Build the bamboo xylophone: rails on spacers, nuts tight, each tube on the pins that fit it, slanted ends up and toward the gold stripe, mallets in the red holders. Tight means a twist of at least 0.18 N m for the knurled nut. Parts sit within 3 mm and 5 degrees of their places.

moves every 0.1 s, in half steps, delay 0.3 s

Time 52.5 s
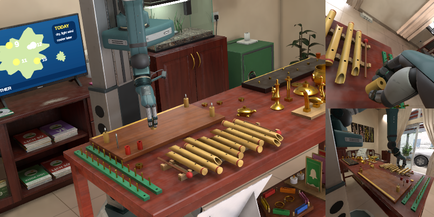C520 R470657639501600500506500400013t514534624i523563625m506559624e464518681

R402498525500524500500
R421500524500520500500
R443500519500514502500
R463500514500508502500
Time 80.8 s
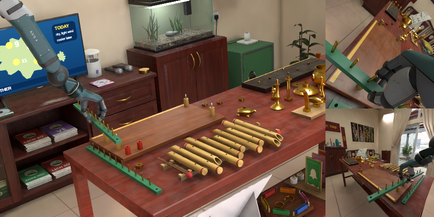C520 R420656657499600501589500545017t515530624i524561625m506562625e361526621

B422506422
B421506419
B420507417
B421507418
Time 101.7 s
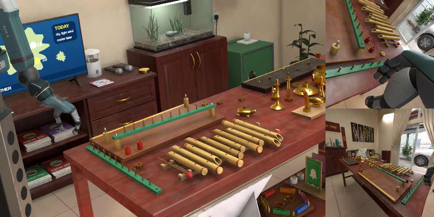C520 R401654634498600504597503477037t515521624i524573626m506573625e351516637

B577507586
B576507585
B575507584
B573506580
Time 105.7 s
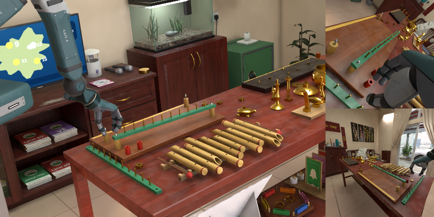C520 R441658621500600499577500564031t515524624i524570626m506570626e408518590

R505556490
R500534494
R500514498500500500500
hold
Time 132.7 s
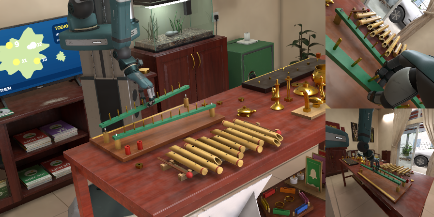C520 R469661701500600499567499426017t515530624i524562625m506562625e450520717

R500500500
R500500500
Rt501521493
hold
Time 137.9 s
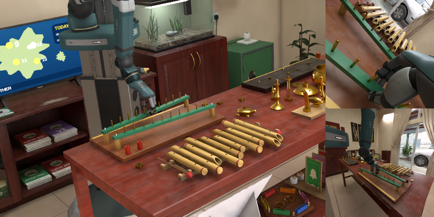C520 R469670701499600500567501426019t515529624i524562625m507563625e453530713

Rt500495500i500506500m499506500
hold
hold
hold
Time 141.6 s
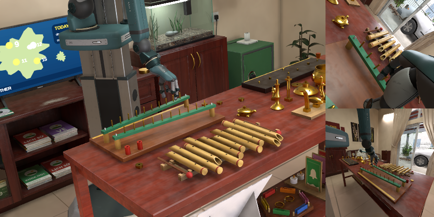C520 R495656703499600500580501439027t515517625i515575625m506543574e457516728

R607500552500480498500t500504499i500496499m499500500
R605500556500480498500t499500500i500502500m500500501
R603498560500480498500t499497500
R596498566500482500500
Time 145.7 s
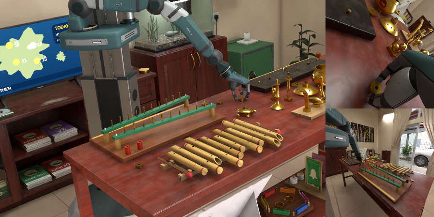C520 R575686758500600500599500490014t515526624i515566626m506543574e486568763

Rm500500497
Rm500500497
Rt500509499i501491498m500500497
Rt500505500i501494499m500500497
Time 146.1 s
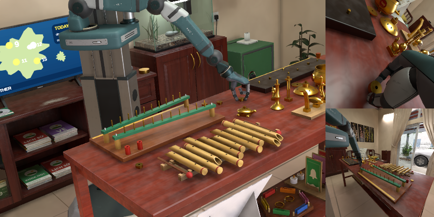C520 R575686758500600500599500490012t515527624i515565625m507544570e486568763

Rt500504499i501495499m500500497
hold
Rm500501500
Ri500495499
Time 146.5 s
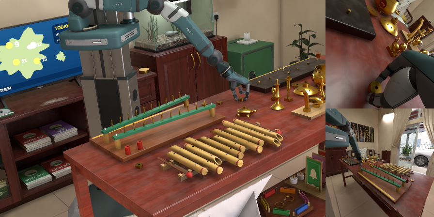C520 R575686758500600500599500490013t515527625i515565626m507544567e486568763

hold
hold
R500488500
R500474500
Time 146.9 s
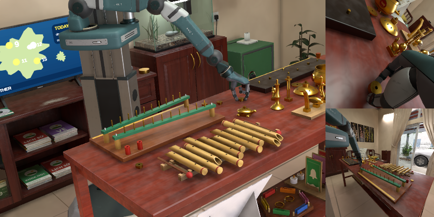C520 R575686758500600500599500490014t515526624i515565626m507544566e486568763

R500450500
R498430500
R492408498t500506499m500500501
R480398491500502502500
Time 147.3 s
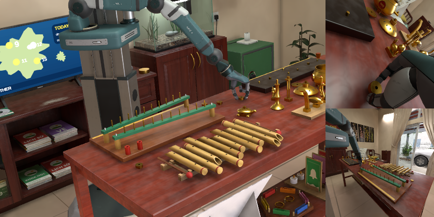C520 R575682758500600500599500490014t515526624i515566626m507544566e486563763

R457404482500504502500i501494498
R431424472500506502500t501507499i502492498m500500499
R408454465500508500500t501508499m500500498
R396480460500510500500t501509498i501491498m500500497
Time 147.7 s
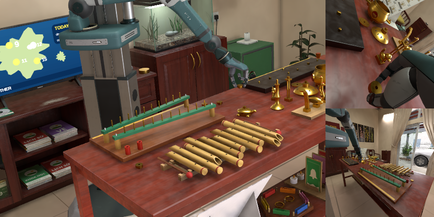C520 R573666757500600500599500489013t515527624i515566626m507544567e485548763

R390494462500510502500t501510497i501490497
R388498464500510502500t501511497i501489497
R386500470500512502500m500501499
R385502472502512502500
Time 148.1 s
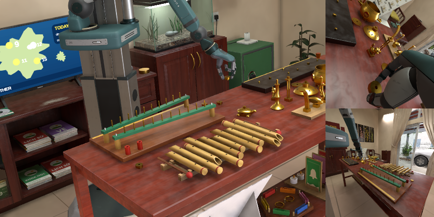C520 R556655750501600500599499484013t515527624i516565625m507544565e478530759

R387502476500510502500
R389502480500510502500
R401502484500510502500
R418504489500508502500
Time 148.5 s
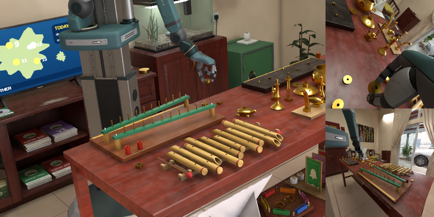C520 R530655743500600500597500475013t515527624i515565625m507545563e471519753

R448512493t501509498i501491498
R476520497t501505499i501495499
Rt501504499m500499501
R500506498i501495499m500499502
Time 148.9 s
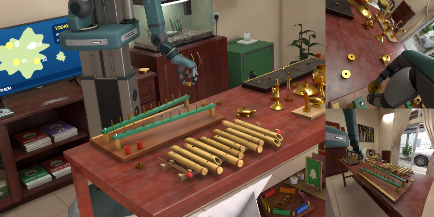C520 R511656741500600500595500469013t515527624i515565625m507545563e469517750

R498500500500502500500t500505499m500499503
R498500500
hold
R502502500500500500500
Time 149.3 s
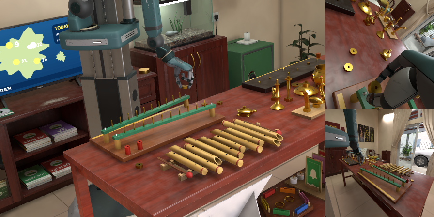C520 R510658740500600500595500469014t515526624i515565625m507544564e470518749

R500512500
R500522498
R500526498
R500524498
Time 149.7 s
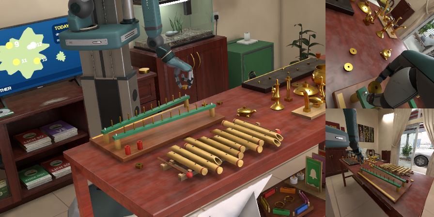C520 R510659740500600500595500469013t515526624i515566626m507544566e470519749

R500514500
hold
R500500500
hold
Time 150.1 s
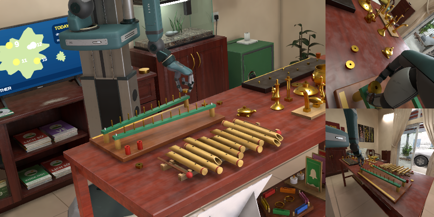C520 R510664740500600500595500469013t515526624i515566626m507544566e473524748

hold
R500500500
R498502500
R498506500
R500508500
R500506500
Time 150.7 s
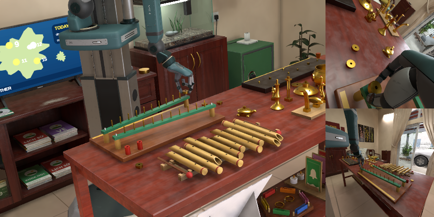C520 R510664740500600500595500469013t515526624i515566626m507544566e473524748

R500506500
hold
hold
hold
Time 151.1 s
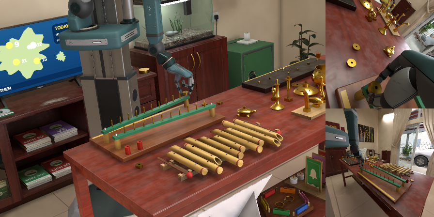C520 R510666740500600500595500469013t515526624i515565626m507544566e473525748

Rt501510498i501490498
Rt500500499i500500499m500500502
Rt499495500i500505500m500500503
Rt495496500i504505500m500500503
Rt489499500i510501500m500500503
Rt485505500i515495500
Rt486508500i514492500m500500502
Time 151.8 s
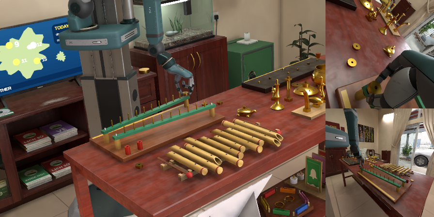C520 R510666740500600500595500469017t515524624i516568625m507544568e474526748

Rt494509500i507492500
Rt502510500i498490499m500500501
Rt509512499i493488497m500500501
Rt510508500i493491497
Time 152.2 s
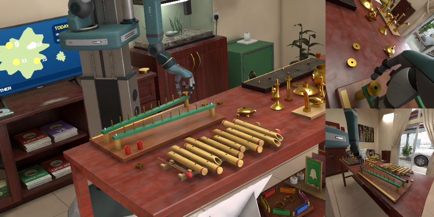C520 R510666740500600500595500469011t498528624i532563626m507544571e474526748

Rt509505500m500500501
Rt510505499i494493497
Rt510506499i494493497
Rt511506498i493493497
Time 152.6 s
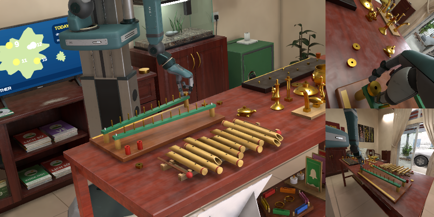C520 R510666740500600500595500469002t501534624i530558625m507544572e474526748

Rt511507498i493492497
Rt512508497i493492497
Rt511509497i494491497m500500501
Rt510511497
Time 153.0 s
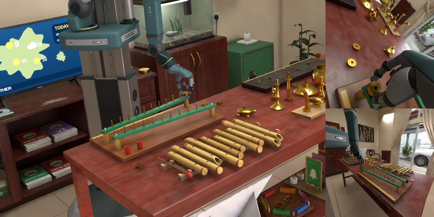C520 R510666740500600500595500469008t506530625i524562626m507544572e474526748

Rt505499500i497502500
Rt503496500i498504500
Rt502494500i499506500
Rt499495500i501504500
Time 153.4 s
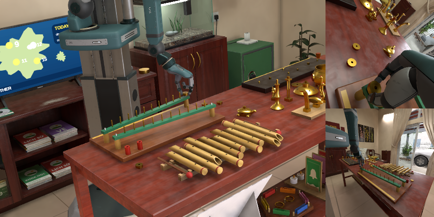C520 R510666740500600500595500469011t515528625i516564626m507544573e474526748

Rt491498500i507502500
Rt485503500i514497500
Rt483508500i516493500
Rt489509499i511491499
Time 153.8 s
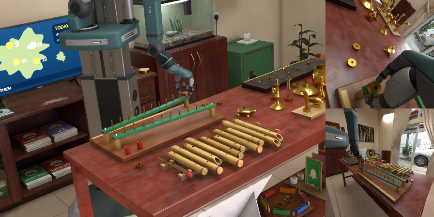C520 R510666740500600500595500469019t517522625i515569626m507544573e474526748

Rt498510499i502490499
Rt507512499i495489498
Rt509512499i492488497
Rt509506500i494493498
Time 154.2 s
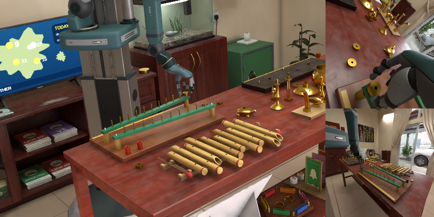C520 R510666740500600500595500469009t498529624i533562625m507544573e474526748

Rt509505500
Rt510505499i495494497
Rt511505498i494494496
Rt512506498i493494497
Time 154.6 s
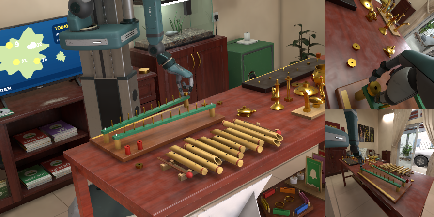C520 R510666740500600500595500469001t502535624i529558625m507544573e474526748

Rt512507497i492493497
Rt512508497i493492497
Rt511510497i495491497
hold
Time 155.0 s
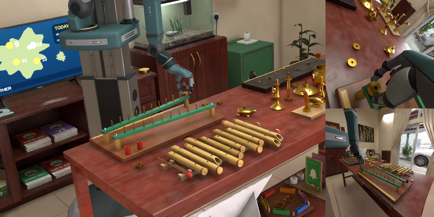C520 R510666740500600500595500469008t507530624i523562625m507544573e474526748

Rt504498500i498503500
Rt502495500i498506500
Rt501495500i499506500
R500500500t494496500i504504500
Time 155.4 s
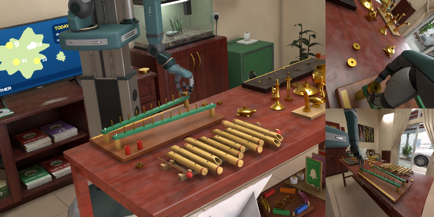C520 R510666740500600500595500469011t515527624i516564625m507544573e474526748

Rt487501500i512499500
Rt483506500i516494500
Rt485508500i513492500
Rt494509500i505491500
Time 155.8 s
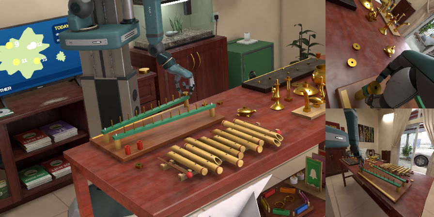C520 R510666740500600500595500469020t513522624i517570625m507544573e474526748

Rt504511499i498489498
Rt510513499i493488497
Rt510507500
Rt509505500
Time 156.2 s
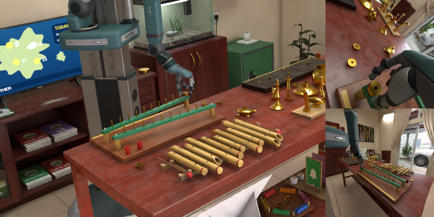C520 R510666740500600500595500469006t498531625i532560626m507544573e474526748

Rt509505499i494493497
Rt510505498i493494497
Rt512506498i493494497
Rt512507498i493493497
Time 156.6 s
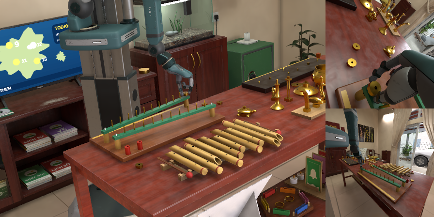C520 R510666740500600500595500469003t502534625i529558625m507544573e474526748

Rt512509497i493492497
Rt512510497i494491497
Rt511511497
Rt506499500i498502500
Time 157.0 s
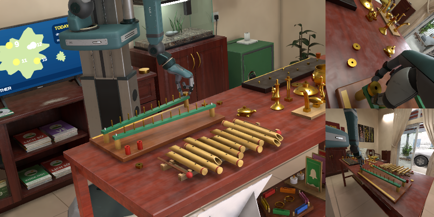C520 R510666740500600500595500469010t508528625i522562626m507544573e474526748

Rt504496500i499505500
Rt503495500i499506500
Rt498497500i502504500
Rt490500500i509501500
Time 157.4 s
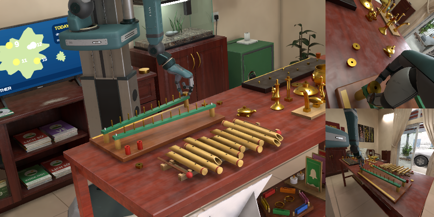C520 R510666740500600500595500469014t515526625i515565626m507544573e474526748

Rt484504500i515496500
Rt483508500i515492500
Rt490509499i508491499
Rt500511499i500490499
